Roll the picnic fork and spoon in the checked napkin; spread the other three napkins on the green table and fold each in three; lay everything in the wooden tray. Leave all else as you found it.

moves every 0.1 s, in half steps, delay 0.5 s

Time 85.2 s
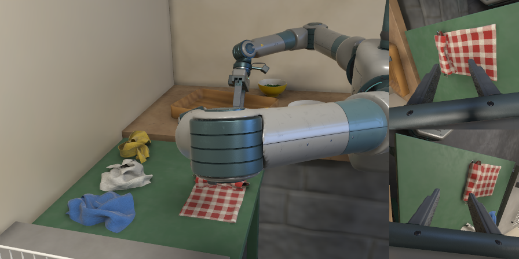C523 R535635585484582445477443421060e623575659 L511636496518580558472561425060e516560374

L497454375496524512500
L498456380497524510500
L499468414497518508500
hold
L499494484
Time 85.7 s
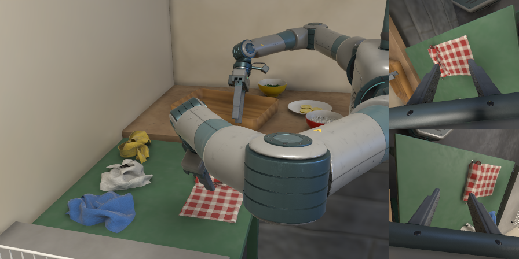C523 R535635585484582445477443421060e623575659 L510626470520582554455557431060e533564355

hold
hold
hold
hold
L503498500
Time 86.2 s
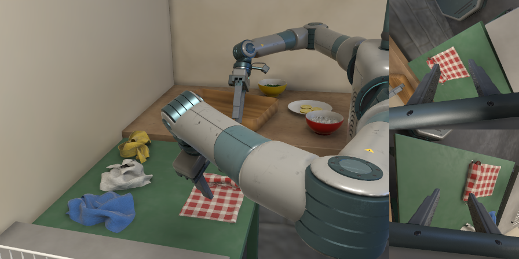C523 R535635585484582445477443421060e623575659 L510619451522584550444553436060e543566348

L502498501
hold
hold
hold
R491504466507500498480
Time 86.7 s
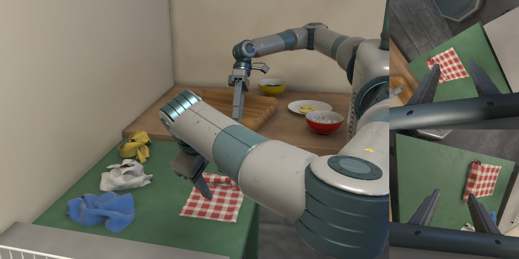C523 R535635585484582445477443421060e623575659 L510619451522584549444552436060e543566348

R478508433514500495500
R468512406520500493500
R464514398523500492500
R464514398524500495500e361472458
R466514399524500495500e355466443
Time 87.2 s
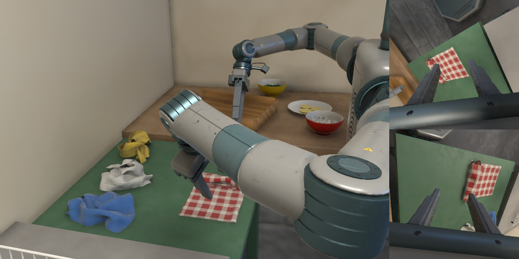C523 R535635585484582446477443421059e623575659 L509619451522584549444552436060e543566348

R468512400524500495500
R468514400522500494500
R466514399522500494500
R467518397522500494500
R467522395522500494500e363476386
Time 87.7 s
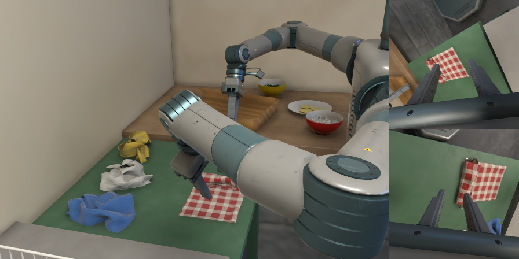C523 R527638564488591460474458413040e595570652 L509619451522584549444552436060e543565348

R468528393521500496500e370484377
R468532390519500494500e381486372
R468536390519500494500
R466536389519500494500
R467538387518500496500
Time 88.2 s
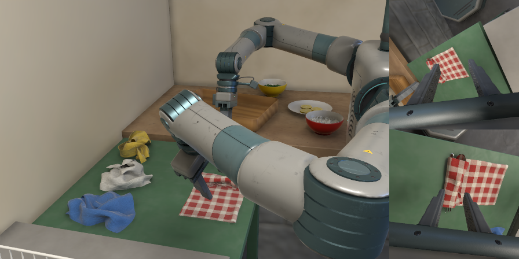C523 R520642542493597476473475407040e565565633 L509619451522584549444552436060e543566348

R469538389518500496500
R469538389518500496500
R470538397521500496500
R473540407518500496500
R480546427514500498500
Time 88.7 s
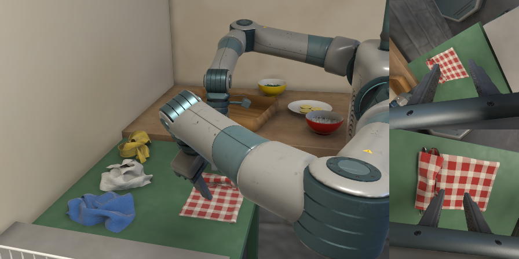C523 R512650519498600490472490405040e542563604 L509619451522584549444552436060e543566348

R485550446
R491550466e489534449
R496550479e494530471
R498544489
R500538493
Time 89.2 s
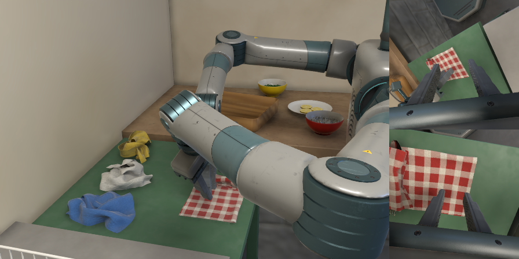C523 R506658499502600503472504404040e531567578 L509619451522584549444552436060e543566348

R500528497
R503524500
R503514502
hold
hold
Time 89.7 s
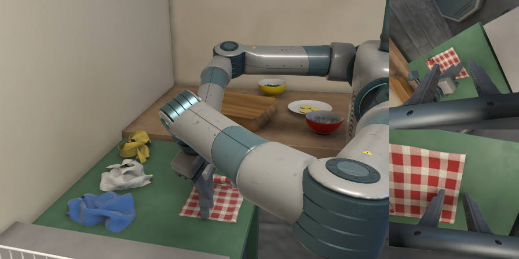C523 R504669492502600505472505404040e528574566 L509619451522584549444552436060e543566348

R502502501
hold
hold
hold
hold
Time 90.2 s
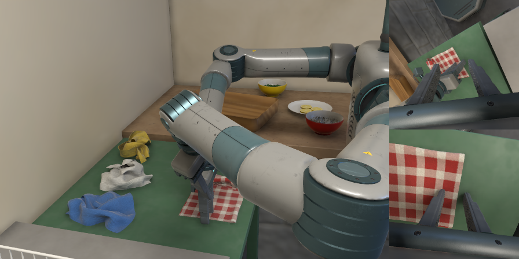C523 R504672492501600505472505404039e528576566 L509619451522584549444552436060e543566348

hold
hold
hold
hold
hold
R503504502500500500461
hold
R503502502
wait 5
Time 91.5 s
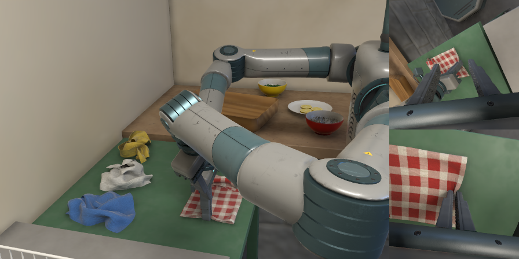C523 R504672492501600504472505404002e528576566 L509619451522584549444552436060e543566348

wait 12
R504484505499500502500
R503472510496500502500
R503458512493500502500
R505452514490500503500
R508448516490500503500
R510446520489500504500
R509444524489500504500
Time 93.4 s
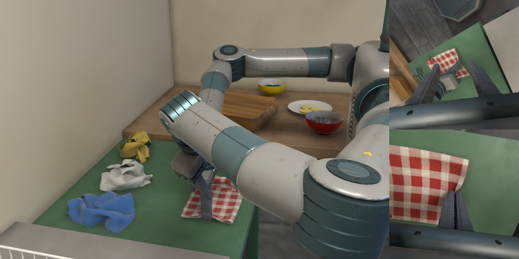C523 R504671492501600504472504404002e528575567 L509619451522584549444552436060e543566348

R511444526488500503500
R511444526489500502500
R511446526489500502500
R511452528490500503500
R512460531490500503500
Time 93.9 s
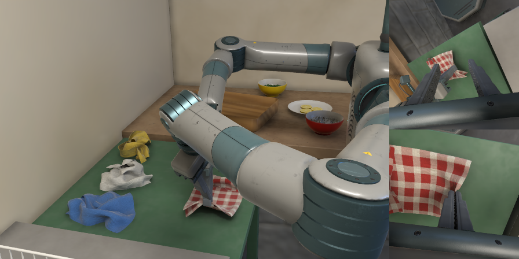C523 R505660496498600497472497404002e531569577 L509619451522584549444552436060e543566348

R513464535490500503500
R512466537489500502500
R512468537489500504500
R512468537490500503500
R513468535490500503500e529488554
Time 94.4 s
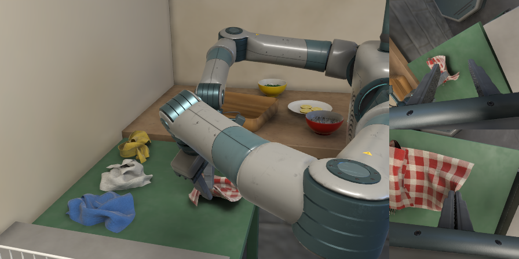C523 R507650501496599489472489405002e535565588 L509619451522584549444552436060e543566348

R513468535490500503500
R514474538490500503500
R516480542490500503500
R516486545489500502500
R516488545489500502500
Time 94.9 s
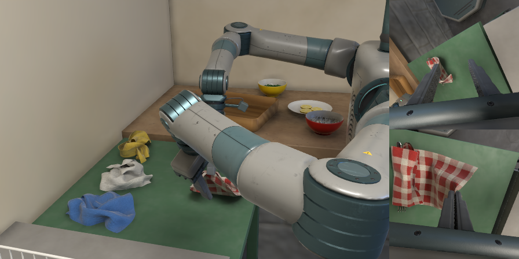C523 R509643509494598482472481406002e540563601 L509619451522584549444552436060e543566348

R516488545489500502500
R516488545490500503500
R516488545490500503500
R514488541490500503500
R513490530493500502500
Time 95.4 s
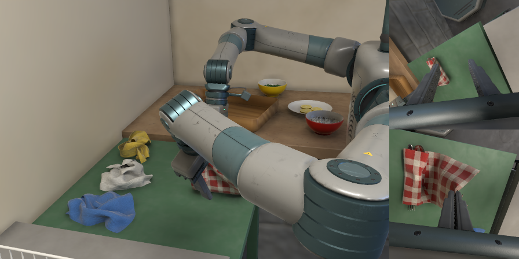C523 R512639517492596474472473408002e548563613 L509619451522584549444552436060e543566348

hold
hold
hold
hold
hold
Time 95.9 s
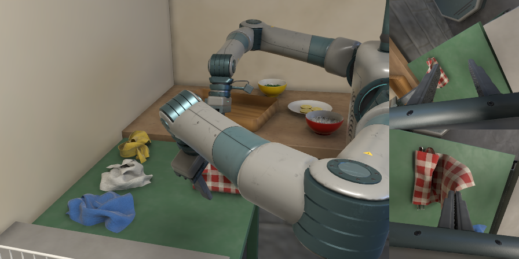C523 R514637526490594468473466410002e556565624 L509619451522584549444552436060e543566348

R502498504
R501498506
hold
hold
hold
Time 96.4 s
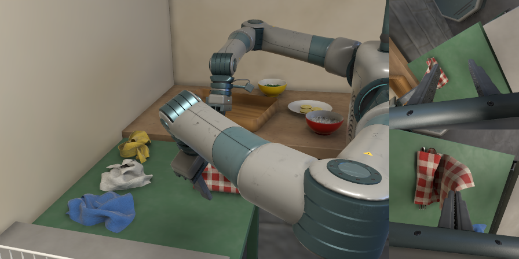C523 R515637526490594468473466410002e557565625 L509619451522584549444552436060e543566348

hold
hold
hold
hold
hold
